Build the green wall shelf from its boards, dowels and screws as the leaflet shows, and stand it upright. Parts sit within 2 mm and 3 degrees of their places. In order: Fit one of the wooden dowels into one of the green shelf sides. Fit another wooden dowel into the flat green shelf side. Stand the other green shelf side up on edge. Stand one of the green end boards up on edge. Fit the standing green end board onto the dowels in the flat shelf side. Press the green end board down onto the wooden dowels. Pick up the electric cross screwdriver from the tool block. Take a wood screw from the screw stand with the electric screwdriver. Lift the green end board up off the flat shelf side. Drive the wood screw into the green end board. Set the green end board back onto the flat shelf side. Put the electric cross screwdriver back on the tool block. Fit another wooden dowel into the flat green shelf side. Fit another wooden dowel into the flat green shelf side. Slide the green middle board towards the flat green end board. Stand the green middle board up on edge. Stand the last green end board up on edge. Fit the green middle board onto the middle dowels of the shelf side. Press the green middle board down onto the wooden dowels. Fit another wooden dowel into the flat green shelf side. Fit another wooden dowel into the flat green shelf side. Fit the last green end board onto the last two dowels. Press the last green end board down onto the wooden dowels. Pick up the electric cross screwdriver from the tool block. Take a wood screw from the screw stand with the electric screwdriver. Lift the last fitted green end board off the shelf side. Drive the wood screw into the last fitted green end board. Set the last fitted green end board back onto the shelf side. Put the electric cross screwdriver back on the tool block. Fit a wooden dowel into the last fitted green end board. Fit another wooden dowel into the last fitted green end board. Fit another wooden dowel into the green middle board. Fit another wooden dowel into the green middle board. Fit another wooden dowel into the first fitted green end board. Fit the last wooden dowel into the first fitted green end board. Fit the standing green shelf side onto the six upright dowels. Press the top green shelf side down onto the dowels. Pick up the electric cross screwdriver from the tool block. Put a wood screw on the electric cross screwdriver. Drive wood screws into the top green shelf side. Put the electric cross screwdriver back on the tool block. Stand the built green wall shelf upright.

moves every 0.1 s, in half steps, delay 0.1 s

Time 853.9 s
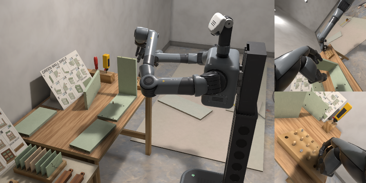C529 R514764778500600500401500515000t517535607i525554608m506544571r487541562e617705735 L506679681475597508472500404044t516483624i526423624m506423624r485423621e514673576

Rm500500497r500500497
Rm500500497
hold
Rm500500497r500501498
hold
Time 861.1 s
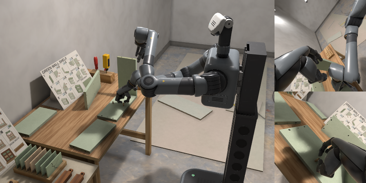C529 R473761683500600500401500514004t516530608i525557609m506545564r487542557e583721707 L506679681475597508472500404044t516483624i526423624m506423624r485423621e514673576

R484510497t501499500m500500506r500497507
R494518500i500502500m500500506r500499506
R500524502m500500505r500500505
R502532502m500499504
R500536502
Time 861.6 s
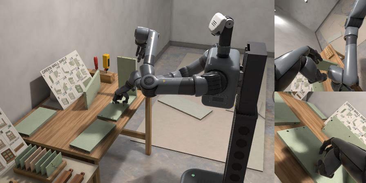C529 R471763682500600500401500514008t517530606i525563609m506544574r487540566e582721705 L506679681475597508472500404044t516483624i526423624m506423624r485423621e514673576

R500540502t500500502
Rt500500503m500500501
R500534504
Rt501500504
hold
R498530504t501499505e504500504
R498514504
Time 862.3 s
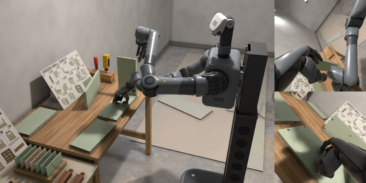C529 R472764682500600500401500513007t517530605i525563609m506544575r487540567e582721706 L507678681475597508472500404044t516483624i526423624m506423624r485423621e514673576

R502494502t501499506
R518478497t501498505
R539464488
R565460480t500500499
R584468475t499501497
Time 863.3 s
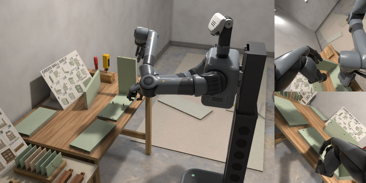C529 R499752674499600500401499514007t517529608i525563609m506544575r487540567e602727713 L506679681476597508472500404044t516483624i526423624m506423624r485423621e514673576

R543490487
R522496493
hold
hold
hold
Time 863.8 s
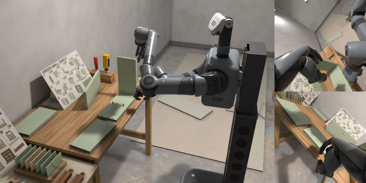C529 R507750671500600500401500514007t517529608i525563609m506544575r487540567e605727714 L506679681475597508472500404044t516483624i526423624m506423624r485423621e514673576

B499500501
B496500508
B489500523
R502498496502498500500 L502498496 B481499540
B475499554
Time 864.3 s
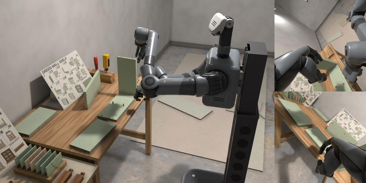C529 R507750666500600499400500510007t517529608i525563609m506544575r487540567e603727711 L505679676475597506476500403044t516483624i526423624m506423624r485423621e520673568

R503496492 L505496493 B470498563
L503498496 B467498568
L500500500 B466498569
B467498566
B470498560
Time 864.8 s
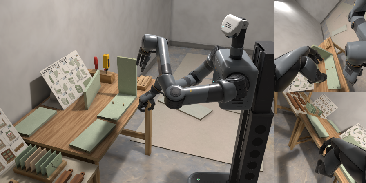C529 R515750632500600501401500484007t517529608i525563609m506544575r487540567e596727700 L511679641474597500500500400044t516483624i526423624m506423624r485423621e552673540

B475499550
B482499536
R498502504 L497502505 B489500521
B497500508
R497502505 L495502504 B506500501
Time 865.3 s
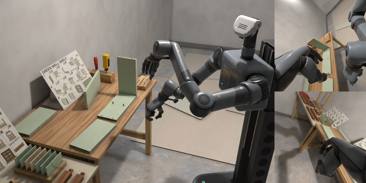C529 R524750613500600501405500470007t517529608i525563609m506544575r487540567e594727694 L518679622474597497514500401044t516483624i526423624m506423624r485423621e569673530

B515500503
B523500508
B531500512
B538500515
B545501517
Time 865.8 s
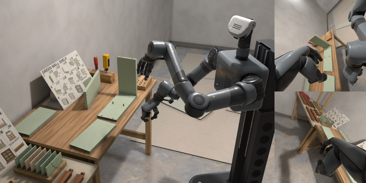C529 R512750610500600500405500468007t517529608i525563609m506544575r487540567e579727691 L506679618474597496516500401044t516483624i526423624m506423624r485423621e557673526

L497502501 B551501518
B557501518
B562501519
B566501521
L499500497 B568501522
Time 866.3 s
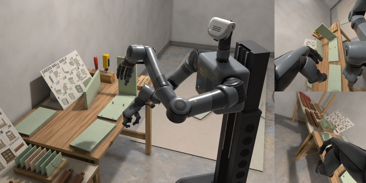C529 R483750596500600500408500462007t517529608i525563609m506544575r487540567e542727680 L476679604475597494523500403044t516483624i526423624m506423624r485423621e533673515

R499500497 B570502523
B571502524
B571502522
B570501520
B568501520
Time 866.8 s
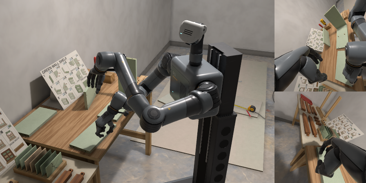C529 R447750574500600500411500454007t517529608i525563609m506544575r487540567e498727664 L440679582476597492532500405044t516483624i526423624m506423624r485423621e504673499

B565501520
B561501521
B556501519
B550501516
L503498503 B544501513
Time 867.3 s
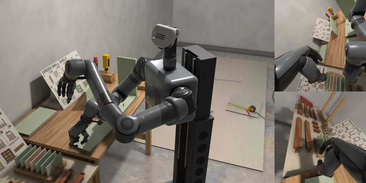C529 R417750554500600501415500448007t517529608i525563609m506544575r487540567e463727648 L409679561476597490538500408044t516483624i526423624m506423624r485423621e481673483

R503498503 B537501510
B529500508
B521500506
B513500504
hold
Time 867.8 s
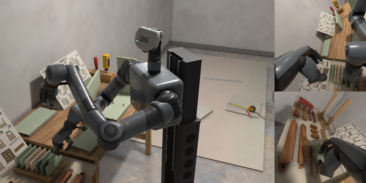C529 R402750544500600501417500445007t517529608i525563609m506544575r487540567e448727640 L395679550477597490541500409044t516483624i526423624m506423624r485423621e470673476

L504498501 B501500495
B500500485
B500500474
R497502503 L497502503 B499500464
B499500456
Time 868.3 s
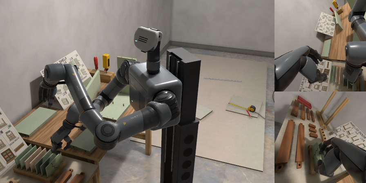C529 R401750549500600501414500449007t517529608i525563609m506544575r487540567e452727645 L394679556476597491537500407044t516483624i526423624m506423624r485423621e464673480

R500498503500502500500 B500500448
L502498504 B500500441
B500500435
B500500430
R501500503 B500500425
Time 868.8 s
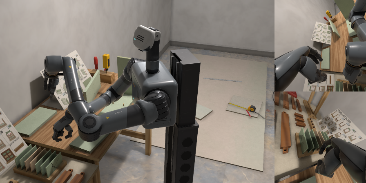C529 R398750578500600501405500469007t517529608i525563609m506544575r487540567e470727661 L393679586475597496517500401044t516483624i526423624m506423624r485423621e444673497

B500500421
B500500418
B500500417
B500500417
B500500419
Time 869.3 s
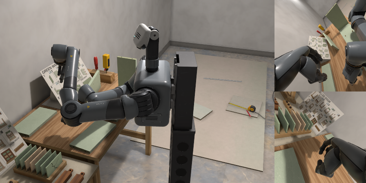C529 R405750616500600501400500498007t517529608i525563609m506544575r487540567e498727675 L402679626475597504487500401044t516483624i526423624m506423624r485423621e424673526

B500500421
B500500425
B500500429
B500500436
B500500442
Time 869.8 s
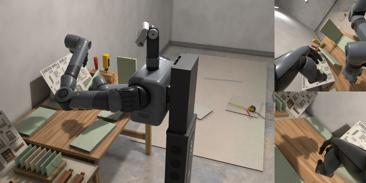C529 R421750650500600500403500526007t517529608i525563609m506544575r487540567e526727679 L421679659477597510460500408044t516483624i526423624m506423624r485423621e415673557

R500500498 B500500450
B500500458
B500500468
L498500498 B500500477
R497500497 L497500497 B500500486
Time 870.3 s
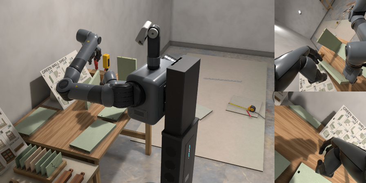C529 R434750666500600500409500542007t517529608i525563609m506544575r487540567e541727679 L436679676478597514445500416044t516483624i526423624m506423624r485423621e413673573

hold
hold
hold
hold
L500500500
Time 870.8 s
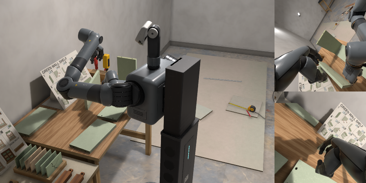C529 R435750667500600500410500543007t517529608i525563609m506544575r487540567e542727678 L437679677479597515444500417044t516483624i526423624m506423624r485423621e413673574

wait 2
Lt502500500i500499500
Lt522489500i501488500m500493502r500498500
Lt546468490i504463494m500475503r499488501
Lt552447474i506447482m500443492r497467498
Lt531435458i505453477m500438481r495450488
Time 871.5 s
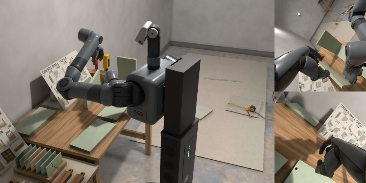C529 R435750667500600500410500543007t517529608i525563609m506544575r487540567e542727678 L437679677479597515444500417047t550466621i529399623m506407628r484416622e413673574

Lt496440459i503471479m500457480r495448477
Lt486463474i502485487m500482487
Lt487484489i501493493m500492492r498485487
Lt495496497m500493493r499495494
L495504497500498500500t496497498i500500499
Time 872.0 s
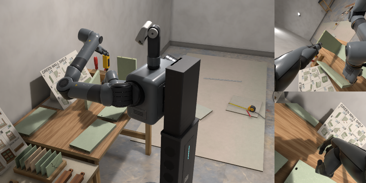C529 R435750667500600500410500543007t517529608i525563609m506544575r487540567e542727678 L437679677479597515444500417028t561399575i533358598m506351606r478358600e413673574

L483516490500492498500i500501500
L468530481497484497500i500501500r500499499
L452544471497478495500i500497496
L437556464496472493500
L430562460494468493500
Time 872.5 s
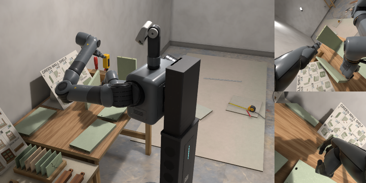C529 R435750667500600500410500543007t517529608i525563609m506544575r487540567e542727678 L429687672480597510456500410026t558397574i533362602m506347602r478356597e411679566

L430564458494468493500
L430566460496468493500
L430566460496466493500
L428566458494466493500
L428566458494468493500
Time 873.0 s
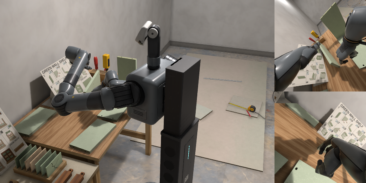C529 R435750667500600500410500543007t517529608i525563609m506544575r487540567e542727678 L409704662486599500485498401027t558397574i533360600m506347602r478356597e410687553

L428566458494468493500
L428566458494466493500
L430564458495466495500
L430564458495468495500
L428566458494468493500
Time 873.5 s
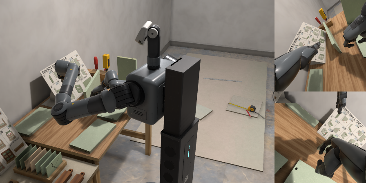C529 R435750667500600500410500543007t517529608i525563609m506544575r487540567e542727678 L390722651494599491516492402027t558397574i533360600m506347602r478356597e411693544

L427566456496466493500
L428566458497466495500
L427566456495468495500e504508491
L428564458494468493500
L428562458494468493500
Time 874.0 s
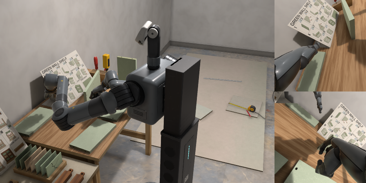C529 R435750667500600500410500543007t517529608i525563609m506544575r487540567e542727678 L370740640504599486545485412027t558397574i533360600m506347602r478356597e412696542

L435560463497470495500
L442554465497472497500
L456542472497478497500
L468528481498486499500
L486514493
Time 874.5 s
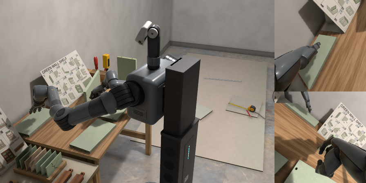C529 R435750667500600500410500543007t517529608i525563609m506544575r487540567e542727678 L354754631514598484564479426027t558397574i533360600m506347602r478356597e413699546

L498504499500498500500
hold
L500498500
L500504500
L503522497
